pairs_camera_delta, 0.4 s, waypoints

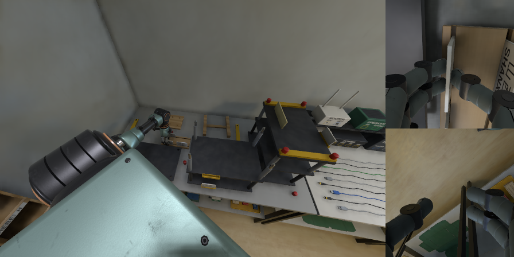R 345 573 473, 17 65 74, -61 -52 60, 36, tips 0 -27 145, 12 26 147, -12 26 147. L -174 85 922, -1 68 73, 16 -72 68, 0, tips 0 8 145, 12 -8 147, -12 -8 147. Base. Head 40 50. Camera 1613, 0 -64 -77

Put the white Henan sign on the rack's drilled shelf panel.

R: position x=+0 y=+0 z=+0 grip=+1 thumb thumb_x=+0 thumb_y=+0 thumb_z=+0 index index_x=+0 index_y=+0 index_z=+0 middle middle_x=+0 middle_y=+0 middle_z=+0 | L: position x=+7 y=-36 z=-31 rotation rx=-0.1 ry=+0.4 rz=+0.3 grip=+1 thumb thumb_x=+0 thumb_y=-15 thumb_z=-8 index index_x=+0 index_y=+12 index_z=-6 middle middle_x=+0 middle_y=+11 middle_z=-6 | base forward=+0 left=+0 turn_left=+0.0
